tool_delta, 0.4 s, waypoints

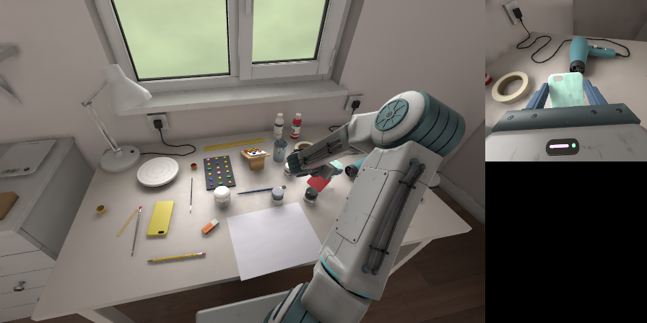R 343 577 609, 73 49 48, 55 0 -83, 69. Base. Head -11 42. Camera 1421, 0 67 74, 100 0 0

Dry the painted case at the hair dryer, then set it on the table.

R500508499491500505496 B500500500
